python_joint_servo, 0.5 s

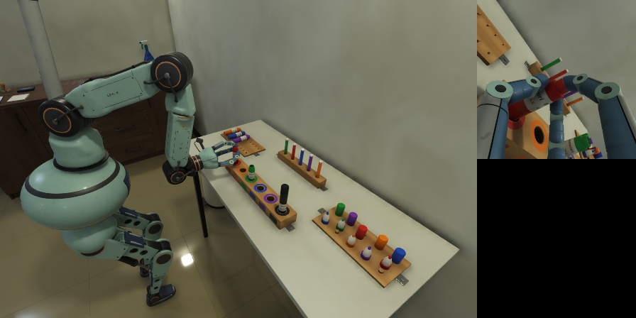R joints 32 57 130 -33 -108 56, 467 -177 107, 100 -1 5, -3 -86 50, 20, tips 0 -20 147, 13 7 145, -17 10 146. Torso joints 252. Base. Camera 103 -866 609, 40 71 -58, 87 -50 -2
arm.servo_j([0.559, 1.002, 2.268, -0.570, -1.882, 0.973])
arm.gripper.move(0.020)
arm.move_thumb(0.000, -0.020, 0.147)
arm.move_index(0.013, 0.007, 0.145)
arm.move_middle(-0.017, 0.010, 0.146)
torso.move(0.252)
base.move(0.000, 0.000, 0.000)

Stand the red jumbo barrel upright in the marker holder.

arm.servo_j([0.554, 1.051, 2.237, -0.567, -1.896, 0.964])
arm.gripper.move(0.005)
arm.move_thumb(-0.001, -0.009, 0.143)
arm.move_index(0.012, 0.006, 0.145)
arm.move_middle(-0.008, 0.000, 0.141)
